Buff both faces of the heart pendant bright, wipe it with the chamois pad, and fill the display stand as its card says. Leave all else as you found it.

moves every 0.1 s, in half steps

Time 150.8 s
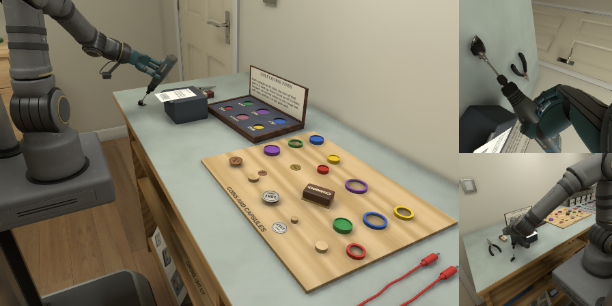C530 R441580526582552474528504596029t513518605i519560605m504560605e389508447

R497498501
R497498501
R497498501
R498500499
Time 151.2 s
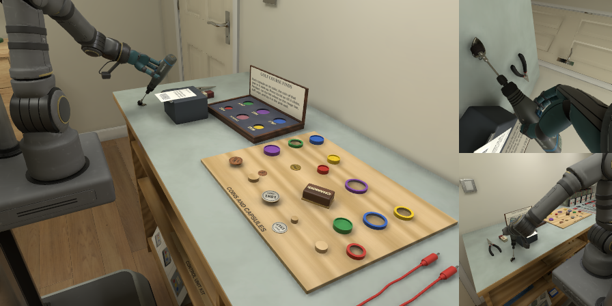C530 R440580526582552474528504596029t513518605i519560605m504560605e389508448

R498500499
hold
hold
hold
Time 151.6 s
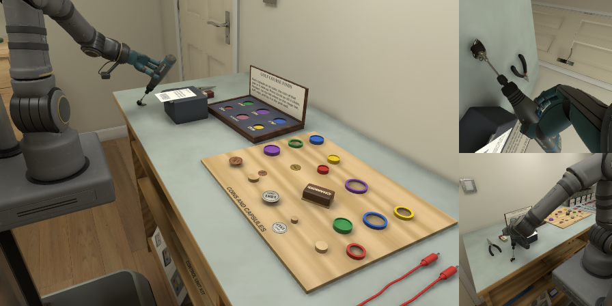C530 R440580526582552474528504596029t513518605i519560605m504560605e389508448

hold
R504498497
R505498498
R506498497
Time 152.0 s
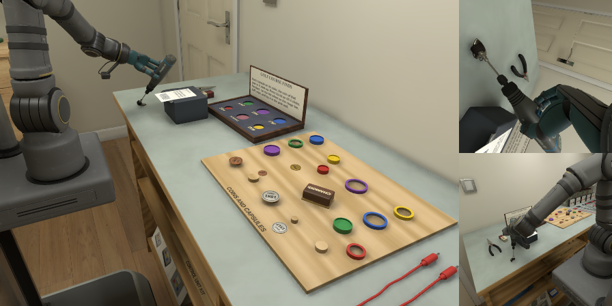C530 R440580526582552474528504596029t513518605i519560605m504560605e389508448

R506498497
R505498498
R505498498
hold
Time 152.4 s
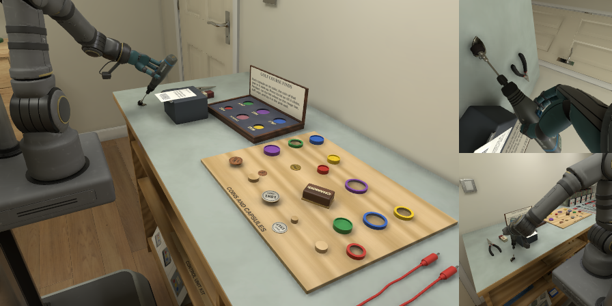C530 R441580526582552474528504596029t513518605i519560605m504560605e389508448

hold
R501498498
hold
R498498499
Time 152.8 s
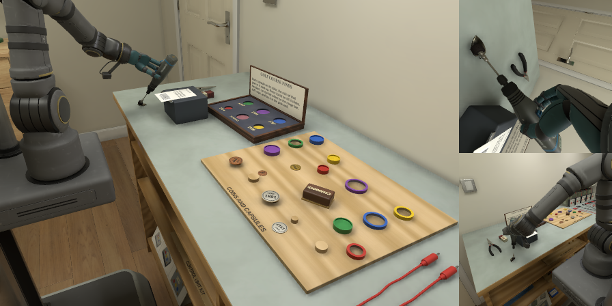C530 R441580526582552474528504596029t513518605i519560605m504560605e389508448

hold
R497498501
hold
hold
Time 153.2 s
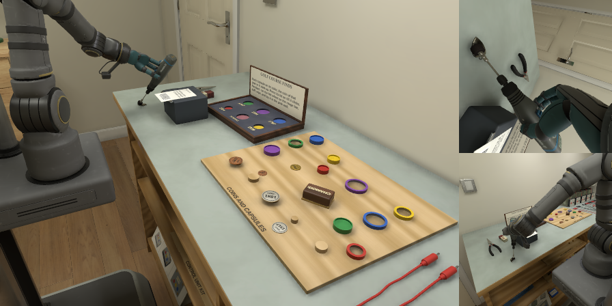C530 R440580526582552474528504596029t513518605i519560605m504560605e389508448

hold
hold
hold
hold
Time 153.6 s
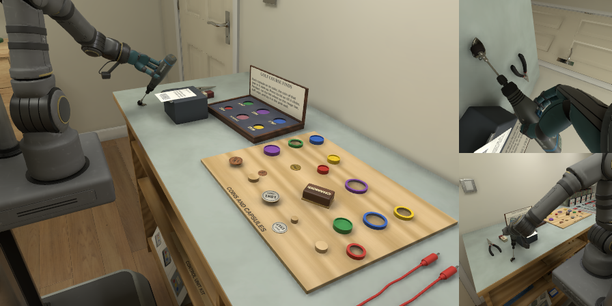C530 R440580526582552474528504596029t513518605i519560605m504560605e389508448

hold
hold
R498498499
hold
